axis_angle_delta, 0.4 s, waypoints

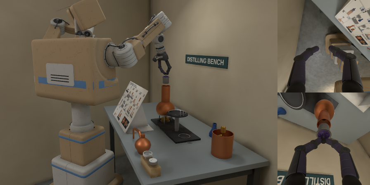R 540 -260 359, 33 -10 -94, 30 96 0, 9, tips 0 -14 146, 0 12 146. L 406 279 352, 0 0 -100, 0 -100 0, 26, tips 0 22 146, 0 -21 147. Base. Camera -797 -835 525, 84 50 -21, 51 -86 -1

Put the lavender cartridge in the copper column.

right position: 0.0 -0.1 -0.4; rotation: 0.09 -1.00 0.03 0.1; gripper: 0.0; thumb: 0.0 0.8 -0.4; index: 0.0 -1.2 -0.5
left position: 0.0 0.0 0.0; gripper: 2.6; thumb: 0.0 0.0 0.0; index: 0.0 0.1 0.0
base: 0.0 0.0 0.0
